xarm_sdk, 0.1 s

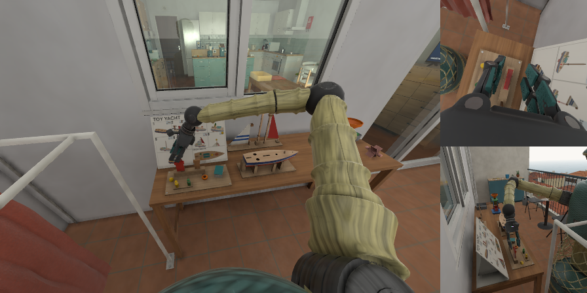R 730 -81 145, 14 48 -87, 96 -27 0, 43. Camera 129 -38 619, 72 -35 -60, -43 -90 0
arm.set_servo_cartesian([730.4, -81.4, 145.4, 180.0, -29.9, 74.3])
arm.set_gripper_position(325)

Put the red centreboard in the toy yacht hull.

arm.set_servo_cartesian([730.1, -82.7, 130.1, 180.0, -29.9, 74.3])
arm.set_gripper_position(173)
